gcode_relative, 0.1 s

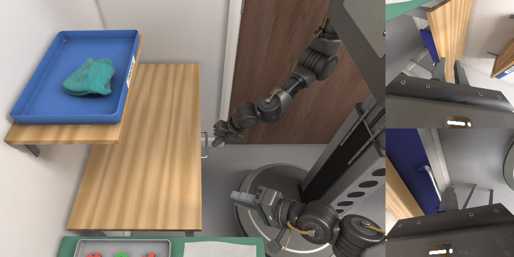R 419 -78 690, 50 0 -86, -86 0 -50, 0. L 376 235 877, 77 -44 -47, 40 -24 88, 22. Base. Camera 477 516 1557, 3 -61 -79, -100 -2 -2

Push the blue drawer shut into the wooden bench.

T1 G91 G1 X-8.1 Y-2.1 Z5.7 A0.0 B-0.3 C0.0 S15.0
T2 G91 G1 X0.1 Y0.3 Z-0.3 A0.0 B0.0 C0.0 S29.4
